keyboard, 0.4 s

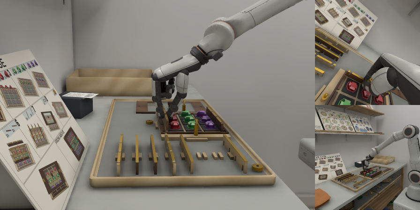R 30 264 1001, -10 99 1, -99 -10 4, 0, tips 21 55 176, 23 76 178, 9 64 89, -15 60 79, -31 60 72. Base. Camera 332, 0 23 97, 100 -2 0

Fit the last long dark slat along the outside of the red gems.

> f7
